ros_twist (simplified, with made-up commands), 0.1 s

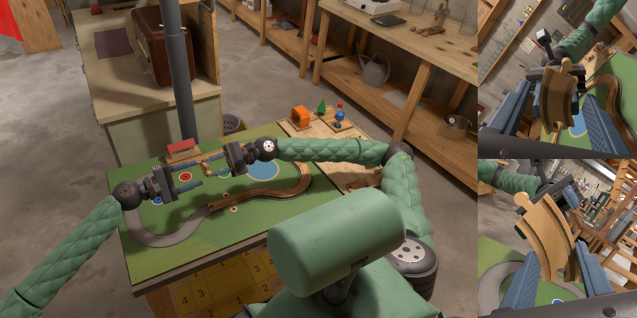R 613 56 227, 0 100 0, 73 0 69, 39. L 584 106 249, 0 -100 1, -47 -1 -88, 57. Base. Camera -121 265 965, 67 -29 -68, -41 -91 -2

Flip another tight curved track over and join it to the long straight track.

right_twist: {linear: {x: 0.005, y: -0.003, z: -0.003}, angular: {x: 0.00, y: 0.00, z: 0.00}}
right_gripper: {position: 0.025}
left_twist: {linear: {x: 0.005, y: -0.044, z: -0.002}, angular: {x: -0.04, y: -0.05, z: -0.06}}
left_gripper: {position: 0.057}
cmd_vel: {linear: {x: 0.000, y: 0.000}, angular: {z: 0.00}}
